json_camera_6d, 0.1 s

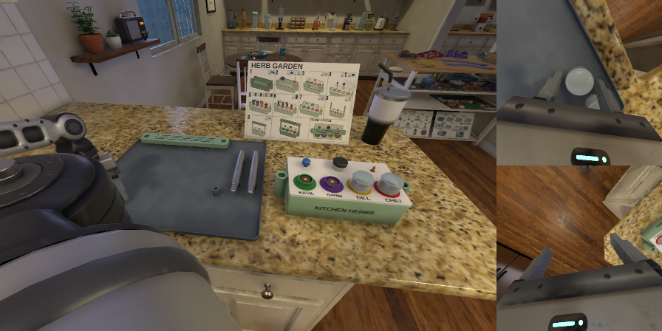R 466 126 2, 0 76 64, -69 -46 55, 110. L -373 99 522, 14 86 49, -78 40 -48, 63. Base. Head 46 40. Camera 438, 0 -77 -64
{"right": {"position": [0.466, 0.126, 0.002], "rotation": [-0.720, 0.447, -0.530, -0.694, -0.464, 0.551], "gripper": 0.110}, "left": {"position": [-0.373, 0.099, 0.522], "rotation": [0.605, 0.319, -0.730, -0.784, 0.397, -0.477], "gripper": 0.063}, "base": [0.000, 0.000, 0.000], "head": [0.804, 0.698]}

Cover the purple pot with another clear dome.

{"right": {"position": [0.466, 0.127, 0.002], "rotation": [-0.720, 0.447, -0.530, -0.694, -0.464, 0.551], "gripper": 0.110}, "left": {"position": [-0.373, 0.098, 0.521], "rotation": [0.605, 0.320, -0.729, -0.784, 0.398, -0.476], "gripper": 0.036}, "base": [0.000, 0.000, 0.000], "head": [0.804, 0.698]}
